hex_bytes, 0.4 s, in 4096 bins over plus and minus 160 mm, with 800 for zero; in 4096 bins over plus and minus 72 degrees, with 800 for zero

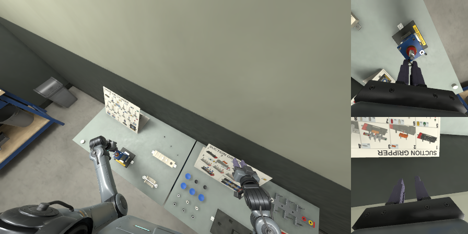R 342 678 57, 18 71 68, -97 1 26, 30. L -451 891 163, 0 100 0, -97 0 -26, 11. Base. Head 15 64. Camera 1072, 0 90 44, 100 0 0

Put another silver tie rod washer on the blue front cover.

800800800800800800AF18037F786E800800800EA3800800800800800
